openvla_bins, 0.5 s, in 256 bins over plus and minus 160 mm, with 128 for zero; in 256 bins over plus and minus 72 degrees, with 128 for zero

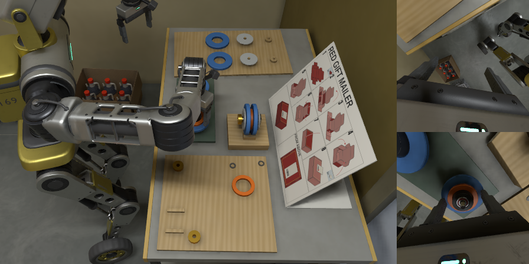R -13 -52 1099, 0 60 80, 83 45 -33, 81. L -224 -370 1231, 0 59 80, -65 61 -45, 110. Base. Camera 909, 0 -60 -80

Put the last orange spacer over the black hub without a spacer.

128 126 100 128 128 128 187 128 128 128 128 128 128 255 128 128 128
